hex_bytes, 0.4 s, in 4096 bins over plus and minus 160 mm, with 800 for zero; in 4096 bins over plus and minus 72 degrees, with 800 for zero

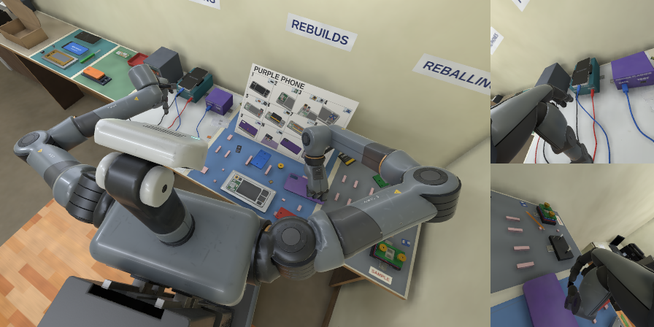R 259 786 361, 1 100 -1, 13 -1 -99, 0, tips 17 34 107, 25 56 109, 6 44 65, -13 42 58. L -316 700 735, 0 100 -1, 9 -1 -100, 96, tips 17 13 122, 29 -106 123, 6 -107 125, -18 -107 121. Base. Camera 843, 1 85 52, 100 -1 0

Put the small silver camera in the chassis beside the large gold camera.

38563E8167FC8049C8FFF800800800800800800800800800800800800800800800800800800000800800800800800800800800800800800800800800800
